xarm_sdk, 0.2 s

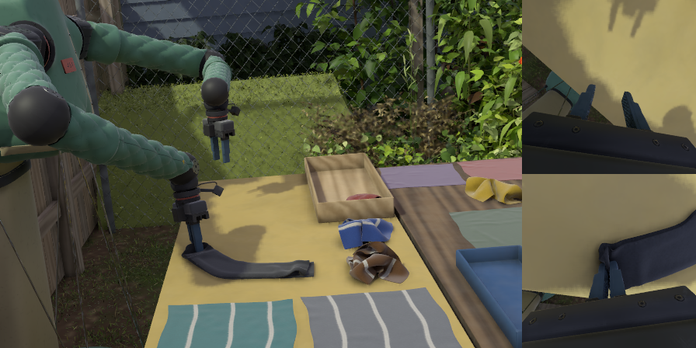R 529 -364 15, 12 -16 -98, 58 -79 20, 5. L 562 60 144, 0 0 -100, 63 -77 0, 45. Base. Camera 821 -2072 679, -6 96 -27, 100 4 -8
right.set_servo_cartesian([529.5, -364.2, 14.9, 168.6, 0.1, 36.1])
right.set_gripper_position(40)
left.set_servo_cartesian([561.9, 60.0, 143.8, -179.8, 0.0, 39.4])
left.set_gripper_position(350)
base.move(0.0, 0.0, 0.0)

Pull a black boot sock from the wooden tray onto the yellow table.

right.set_servo_cartesian([529.8, -365.0, 18.4, 170.5, 0.2, 36.1])
right.set_gripper_position(0)
left.set_servo_cartesian([562.1, 59.9, 143.8, -179.9, 0.0, 39.4])
